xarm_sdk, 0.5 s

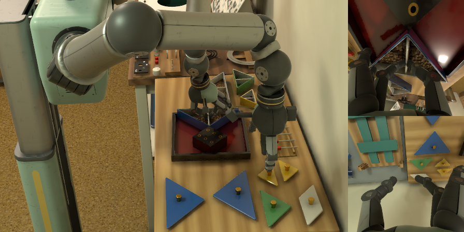R 513 -386 254, 0 0 -100, 0 100 0, 40, tips 0 -30 145, 23 100 131, 0 28 146, -23 100 131. L 415 120 45, 16 25 -95, -99 7 -15, 0, tips 0 10 145, 23 -80 145, 0 -6 147, -23 -77 145. Camera 306 -1386 1036, 0 84 -55, 100 -3 -4
right.set_servo_cartesian([512.9, -386.4, 253.9, 179.9, -0.1, 180.0])
right.set_gripper_position(269)
right.move_thumb(0.0, -29.9, 145.1)
right.move_index(23.0, 100.2, 131.3)
right.move_middle(0.0, 27.7, 146.5)
right.move_ring(-23.0, 100.2, 131.3)
left.set_servo_cartesian([414.8, 119.5, 45.2, -171.2, 15.2, -92.0])
left.set_gripper_position(0)
left.move_thumb(0.0, 9.8, 144.7)
left.move_index(23.0, -79.6, 144.6)
left.move_middle(0.0, -6.2, 146.8)
left.move_ring(-23.0, -77.1, 144.7)

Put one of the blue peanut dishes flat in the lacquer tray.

right.set_servo_cartesian([512.7, -386.3, 254.1, 179.9, 0.0, 180.0])
right.set_gripper_position(268)
right.move_thumb(0.0, -29.9, 145.2)
right.move_index(23.0, 104.1, 127.5)
right.move_middle(0.0, 27.6, 146.5)
right.move_ring(-23.0, 104.1, 127.5)
left.set_servo_cartesian([414.4, 118.9, 41.1, -171.1, 15.1, -92.0])
left.move_thumb(0.0, -1.0, 139.4)
left.move_index(23.0, -80.1, 144.4)
left.move_middle(0.0, 13.7, 136.1)
left.move_ring(-23.0, -77.2, 144.6)
